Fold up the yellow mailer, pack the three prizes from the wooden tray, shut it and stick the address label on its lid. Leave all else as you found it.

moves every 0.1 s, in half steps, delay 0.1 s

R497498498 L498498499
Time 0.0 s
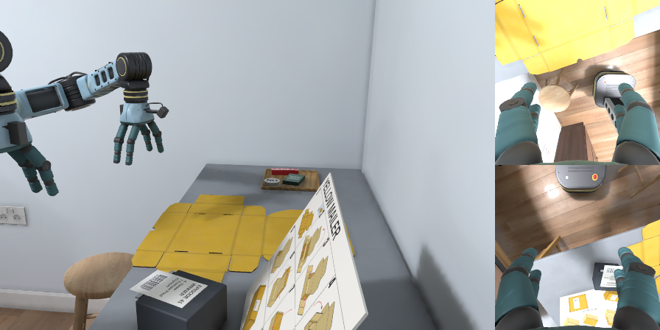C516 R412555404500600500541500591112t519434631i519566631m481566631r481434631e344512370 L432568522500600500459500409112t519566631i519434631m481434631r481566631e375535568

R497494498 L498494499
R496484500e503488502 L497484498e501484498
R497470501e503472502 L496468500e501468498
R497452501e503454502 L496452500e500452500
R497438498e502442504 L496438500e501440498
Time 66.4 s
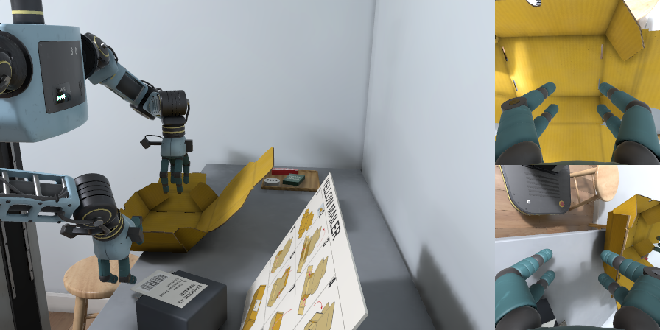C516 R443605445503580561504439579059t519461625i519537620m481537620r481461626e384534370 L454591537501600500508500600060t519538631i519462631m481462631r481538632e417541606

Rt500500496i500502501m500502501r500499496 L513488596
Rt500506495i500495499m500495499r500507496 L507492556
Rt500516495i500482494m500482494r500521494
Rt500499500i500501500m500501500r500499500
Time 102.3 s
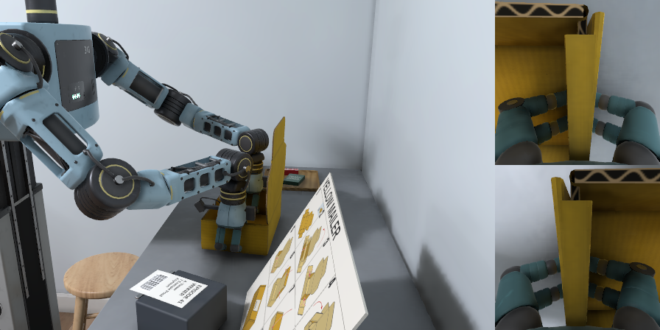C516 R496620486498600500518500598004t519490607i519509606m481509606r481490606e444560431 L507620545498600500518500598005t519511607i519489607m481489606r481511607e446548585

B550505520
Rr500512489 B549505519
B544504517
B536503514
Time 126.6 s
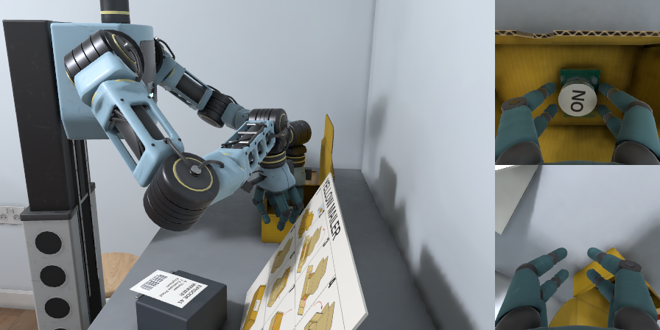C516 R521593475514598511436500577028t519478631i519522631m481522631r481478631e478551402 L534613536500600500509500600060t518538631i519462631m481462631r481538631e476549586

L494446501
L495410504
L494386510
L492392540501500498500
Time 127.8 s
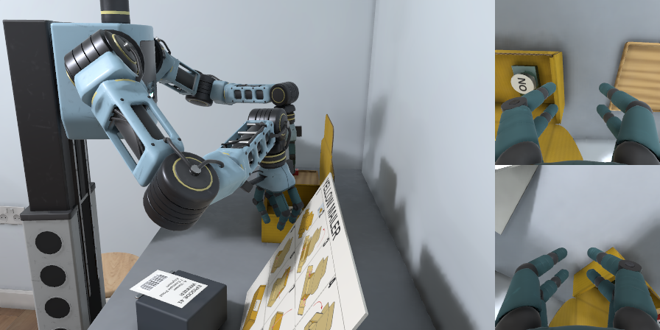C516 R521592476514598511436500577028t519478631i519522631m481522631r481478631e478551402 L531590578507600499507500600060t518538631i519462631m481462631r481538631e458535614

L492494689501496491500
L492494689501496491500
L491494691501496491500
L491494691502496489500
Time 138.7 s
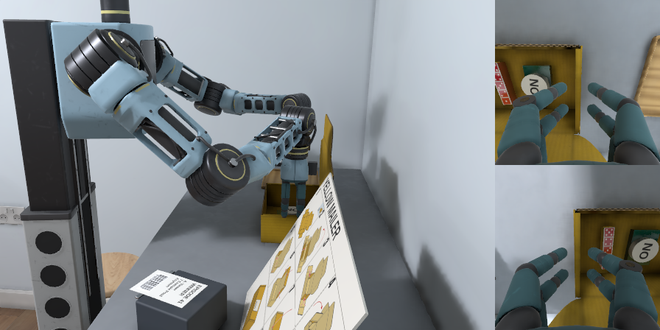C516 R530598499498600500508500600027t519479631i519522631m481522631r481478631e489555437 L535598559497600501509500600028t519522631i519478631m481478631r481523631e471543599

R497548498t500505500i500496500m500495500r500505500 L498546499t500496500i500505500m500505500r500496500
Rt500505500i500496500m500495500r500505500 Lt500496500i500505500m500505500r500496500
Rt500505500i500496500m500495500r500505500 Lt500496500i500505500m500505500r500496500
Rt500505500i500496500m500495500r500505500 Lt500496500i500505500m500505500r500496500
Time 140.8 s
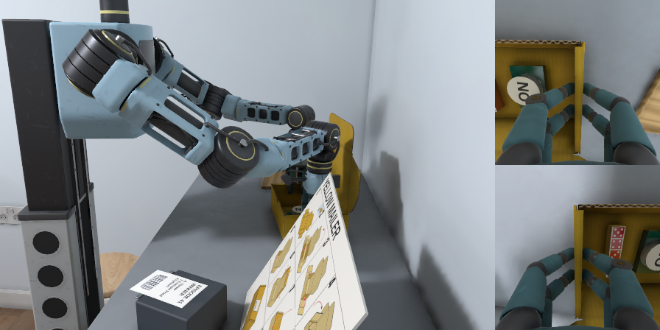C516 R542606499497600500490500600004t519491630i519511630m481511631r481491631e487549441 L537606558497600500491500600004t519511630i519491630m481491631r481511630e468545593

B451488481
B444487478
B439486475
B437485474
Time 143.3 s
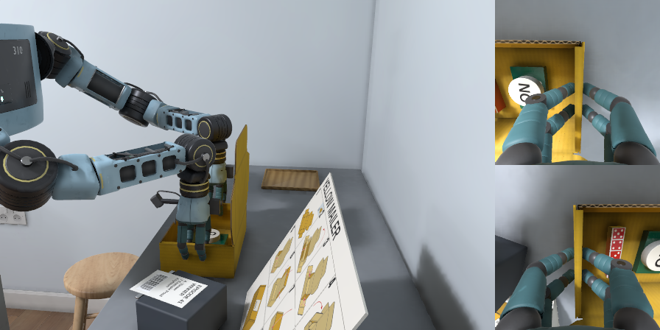C516 R475606459498600500509500600004t519491631i519511630m481511631r481490631e413549414 L480606519498600501510499600004t519511630i519491631m481491631r481511630e421545566

R498496499t500497500i500503500m500503500r500497500 L498496499t500503500i500497500m500497500r500504500
Rt500493499i500506499m500506499r500493499 Lt500506500i500492500m500491500r500506500
Rt500487499i500512499m500512499r500487499 Lt500510500i500487500m500487499r500510500
Rt500490500i500509500m500509500r500490500 Lt500507500i500490500m500490500r500507500
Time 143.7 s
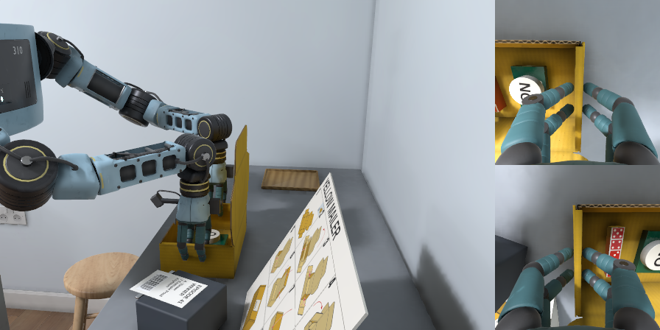C516 R475605459498600500509500600015t519485631i519516630m481515631r481485631e413549414 L480605519498600501509499600015t519517631i519486631m481485631r481516631e421545566

Li500495500m500495500r500504500
Ri500501501
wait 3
R497490498 L497488498
R497466498 L498462499
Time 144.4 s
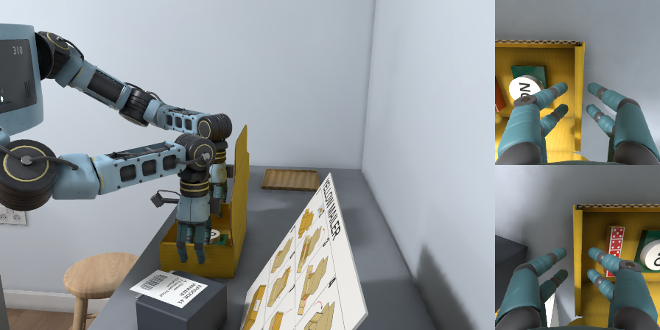C516 R475605459498600500509500600030t519477631i519523631m481523631r481477631e413549415 L480605519498600501509499600028t519522631i519478631m481478631r481522631e421545566

R497442498501498498500 L499436502
R497430493502494497500 L498416511
R498430489505486492500 L499408523497502501500
R498440480508474484500 L501406539497510501500
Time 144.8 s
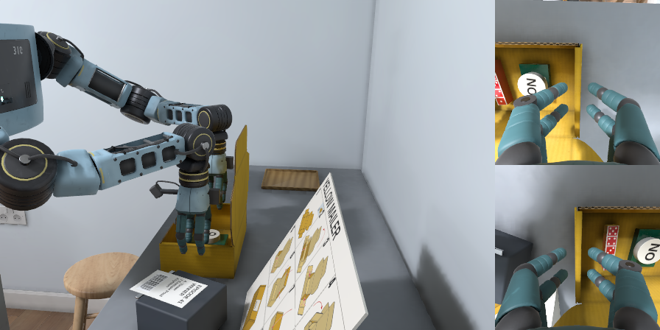C516 R475599459499600501508499600030t519477631i519523631m481523631r481477631e414548413 L480598520498600501509499600028t519522631i519478631m481478631r481522631e422543568

R498452470512462477500 L506414546497524498500
R499462464516452470500 L509426539493544496500
R499466461519448467500 L510438525490562494500
R502468459520444465500 L510446514489572491500
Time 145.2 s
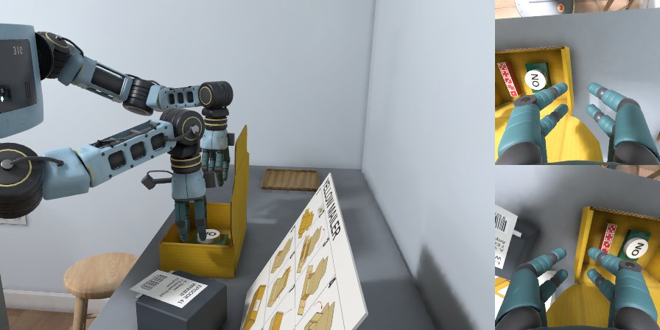C516 R475590456509599507490494599030t519477631i519523631m481523631r481477631e412548404 L481584526499600499520502598028t519522631i519478631m481478631r481522631e422538573

R508470458521444463500 L511450509488578490500
R514470459522442465500 L512452507488580490500
R521468459525442464500 L512452507488580490500
R528466459528442463500 L512450507488580490500
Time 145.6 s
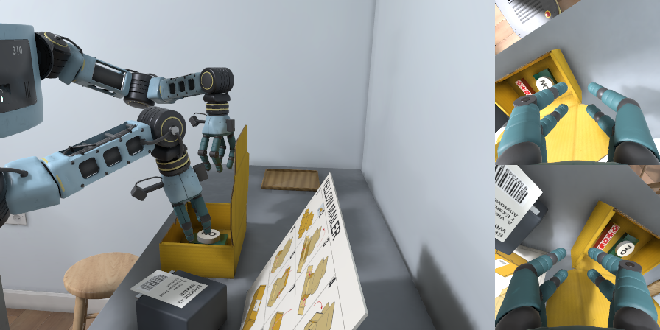C516 R477585449524594526455487588030t519477631i519523631m481523631r481477631e403549388 L484575528502600491562506579028t519522631i519478631m481478631r481522631e421533577

R535466460530442464500 L512452507488580490500
R539466461531442463500 L512452507488580490500
R543466461531442463500 L512452507488580490500
R545466460531440463500 L512452507486580489500
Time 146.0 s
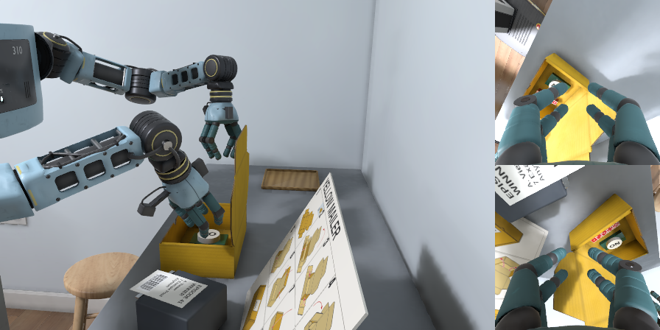C516 R482580444529584546430485570030t519477631i519523631m481523631r481477631e400548383 L486569529502599484587506550028t519522631i519478631m481478631r481522631e422531578

R546464461531440463500 L517454506488578490500
R545464462531440463500 L528460504486572491500
R542468467529446466500 L549468500490560494500
R528476478520462475500 L581482495493540496500
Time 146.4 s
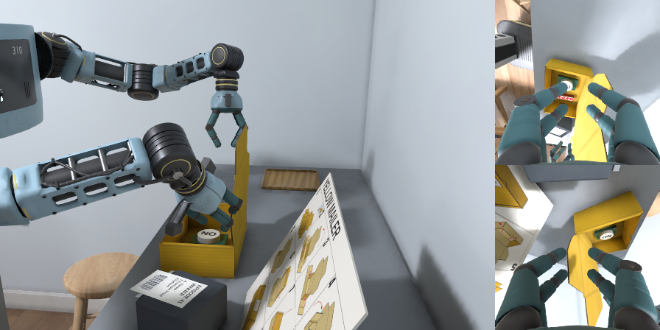C516 R490574438523567570408493538030t519477631i519523631m481523631r481477631e404546385 L489561530498597476600504505028t519522631i519478631m481478631r481522631e426527576

L596492490498522496500
L575498490499510497500
hold
hold
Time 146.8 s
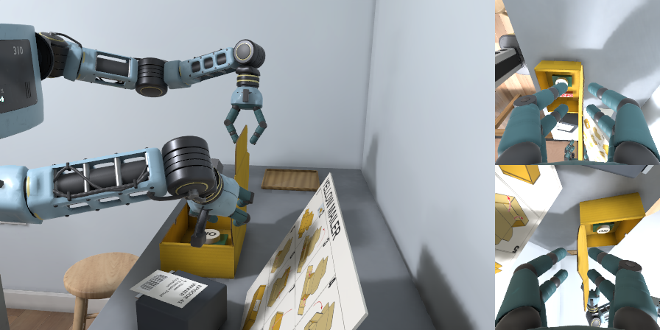C516 R493572436519561577403498526030t519477631i519523631m481523631r481477631e406545387 L502560529495596474600503491028t519522631i519478631m481478631r481522631e433523566

hold
hold
hold
R500512514 L496516495
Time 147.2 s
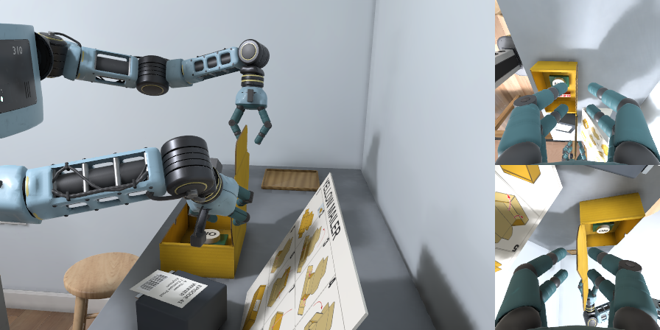C516 R493572436520560577403498526030t519477631i519523631m481523631r481477631e406545387 L504560529496597474600502491028t519522631i519478631m481478631r481522631e434522564

R501522532 L494534491
R503532544501500498500 L491548487501500498500
R504536550 L491554487
R506538551 L491556487499500497500
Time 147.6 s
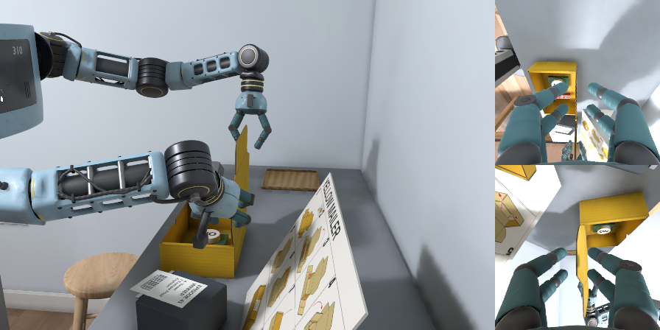C516 R494574440519560577403498526030t519477631i519523631m481523631r481477631e406546389 L503564527496597474600502491028t519522631i519478631m481478631r481522631e433524564

R502536549499500497500 L491554487
R501526536 L492538490
hold
L495508497
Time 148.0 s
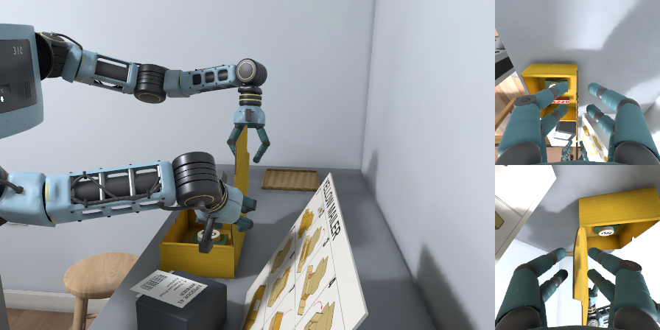C516 R495580447520560577403499525030t519477631i519523631m481523631r481477631e407548393 L503572526497597474600501491028t519522631i519478631m481478631r481522631e432528564

L496502500
hold
hold
Rt500504500i500495500m500495500r500505500 Lt500496500i500505500m500505500r500496500
hold
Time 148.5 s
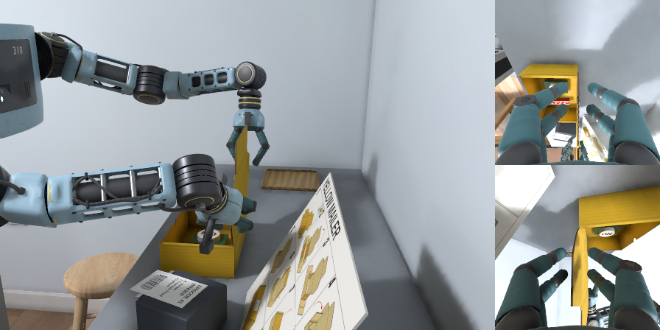C516 R495581448520560577403500526029t519477631i519523631m481523631r481477631e407548394 L502573525497597474600501491027t519522631i519478631m481478631r481522631e431529564

Rt500504500i500495500m500495500 Lt500496500m500505500r500496500
Rt500504500i500495500m500495500r500505500 Lt500496500i500505500m500505500r500496500
Rt500504500i500495500m500495500r500505500 Lt500496500i500505500m500505500r500496500
Rt500504500i500495500m500495500 Lt500496500m500505500r500496500
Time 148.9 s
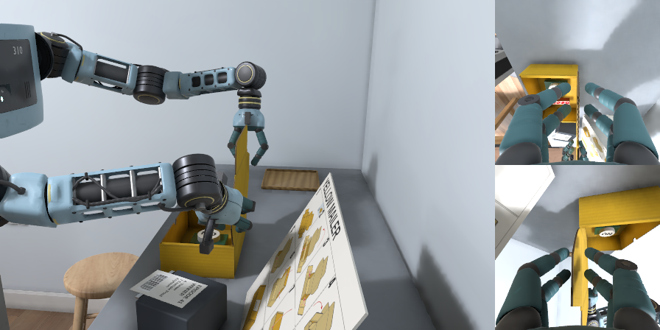C516 R495581448520560577403500526019t519482631i519517631m481518631r481482631e407548394 L502573525497597474600501491018t519517631i519483631m481483631r481518631e431529564

Rt500504500i500495500m500495500r500505500 Lt500496500i500505500m500505500r500496500
Rt500504500i500495500m500495500r500505500 Lt500496500i500505500m500505500r500496500
Rt500504500i500495500m500495500r500505500 Lt500496500i500505500m500505500r500496500
Rt500504500i500495500m500495500r500505500 Lt500496500i500505500m500505500r500496500
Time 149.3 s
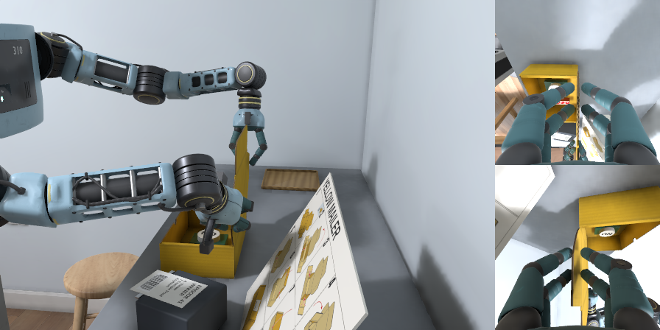C516 R495581448520560577403500526009t519487631i519511631m481512631r481488631e407548394 L502573525497597474600501491007t519512631i519489631m481489631r481513631e431529564

Rt500504500i500495500m500495500r500505500 Lt500495500i500505500m500505500r500496500
Rt500499500i500495500m500500499r500505500 Lt500497500i500504500r500496500
Rt500502499i500496498m500494497r500503498 Lt500498499i500504498m500504498r500497499
Rt500509496i500488494m500485493r500512494 Lt500492496i500513493m500513493r500488494
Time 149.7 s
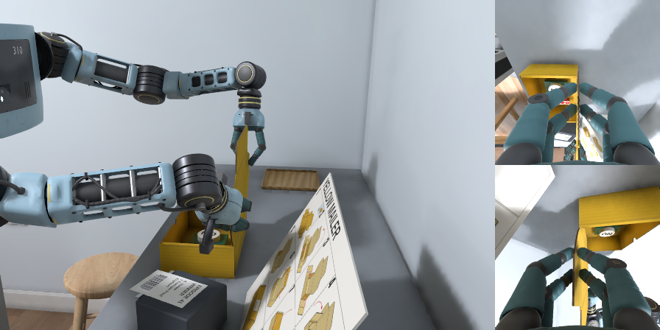C516 R495581448520560577403500526001t519489631i519506631m481509631r481493631e407548394 L502573525497597474600501491000t519509631i519493632m481493632r481510631e431529564

Rt500515493i500481488m500478488r500520488 Lt500487493i500521488m500521488r500480489
Rt500515492i500479487m500476487r500522487 Lt500485492i500523486m500523486r500478487
R496498500500504500500t500514493m500477487 L496498500500498500500i500522487
R487498501500518500500 L487496499500478500500m500522487
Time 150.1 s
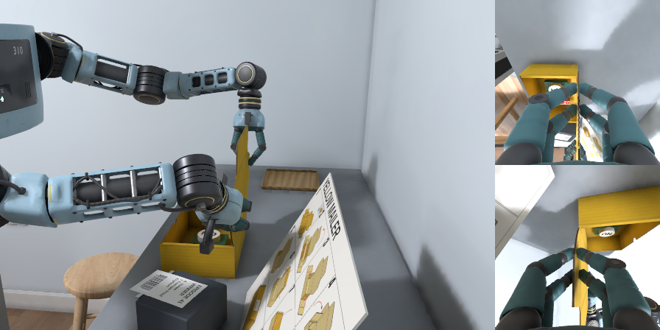C516 R495581448520560577403500526000t519491630i519505630m481507630r481494630e407548394 L502574525497597474600501491000t519508630i519494630m481495631r481508630e431529564

R477500502500534500500 L479498499501456498500
R468500506498548499500 L471496498499438497500r500479488e468516546
R463500510499554497500 L467498496499428497500
R463500514501556498500 L468498494498424499500
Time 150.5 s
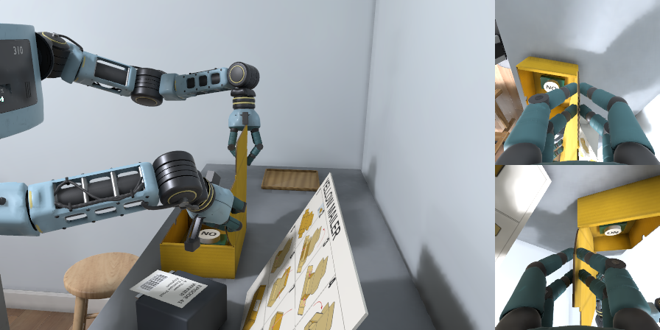C516 R493581449534561572409500542000t519491630i519505630m481507630r481494630e401552389 L500573525504597475599500513000t519508630i519495630m481495631r481508630e429531568

R465500518501558498500 L469498492498422499500
R467500522501560498500 L471498489498422499500
R468500527502564497500 L474500486498424499500
R471502531502568497500 L475500484498424499500
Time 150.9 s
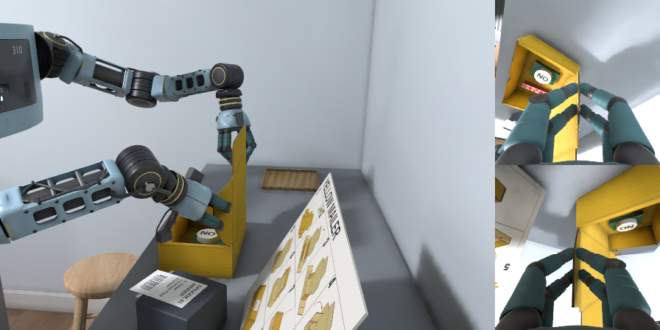C516 R488581451555561557427501568000t519491630i519504630m481507630r481494630e391557385 L495574524515597478585499552000t519508630i519495630m481494631r481508630e423533575

R474500533504574498500 L477498481497424498500
R479500534504576498500 L478498479497422498500
R483500534504578498500m500479488e466562621 L480498476497422498500
R488500535502580497500 L484498473497424498500
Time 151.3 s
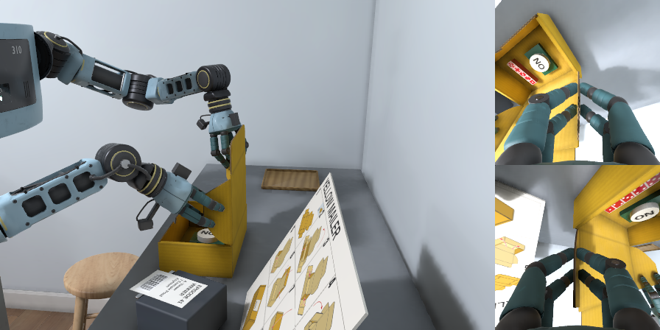C516 R485581455573559533458501591000t519491630i519504630m481506630r481493630e383565392 L492574521523596486557498582000t519508630i519495630m481495631r481508630e421536576

R492500535502580497500 L485498472497424498500
R494500536502580497500 L488500471497424498500
R495502535502576494500 L488502471496428495500
R483510527502556478500 L475510480494446480500
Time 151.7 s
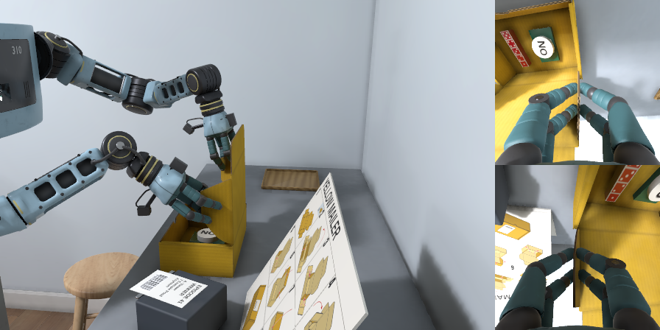C516 R484581460582558501498500600000t519491630i519504630m481507630r481493630e380572413 L490574518529596495519499598000t519508630i519495630m481495631r481508630e422538573

R470522517500534460500 L459520490493468462500
R460532508496514443500 L444530498492488445500
R456540503494502435500 L437540503493500436500
R457546504492496434500 L437546505495506433500
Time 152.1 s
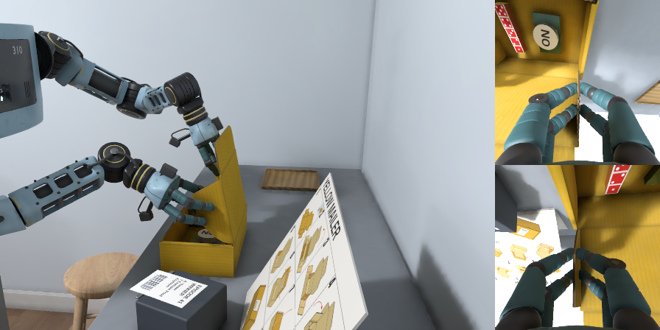C516 R480584462590540484518498598000t519491630i519504630m481507631r481494630e375574421 L485577517548588498501501600000t519508630i519495630m481495631r481508630e416542577

R465548504492492438500 L443548504496508438500
R474538500490486456500i500481489 L460536500497506456500
R483522497490482475500 L475522498497504475500
R490510496492484490500
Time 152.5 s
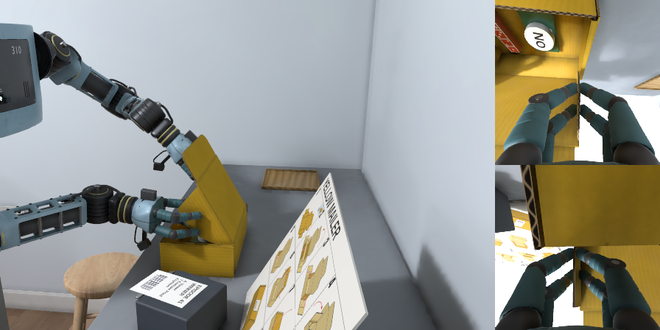C516 R475590462599510487513498599000t519491630i519504630m481507631r481494630e368575415 L478583518572569495504503600000t519508630i519495630m481495631r481508630e403544587

hold
hold
hold
hold
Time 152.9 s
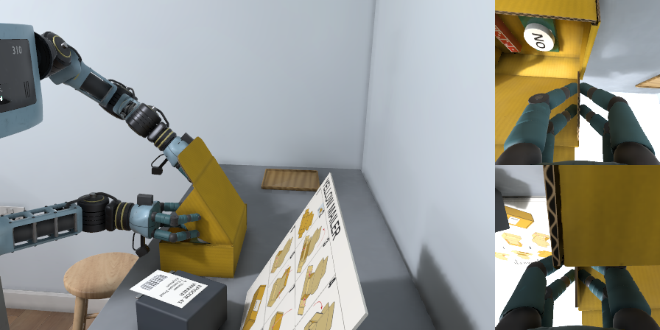C516 R475590462599507492508500600000t519492630i519505630m481507630r481493630e368575411 L477583517574567494505503600000t519508630i519495630m481495631r481508630e401544588

Lt500489495i500516492m500517491r500484492
Lt500496499i500506498m500506498r500494498
Lt500501500i500499500m500499500r500501500
Ri500479488r500522487 Lt500503500i500497500m500497500r500503500
Lt500505499i500495499m500495499r500505499
Lt500517500i500481500m500479500r500517500
Lt500525499i500475500m500475500r500525500
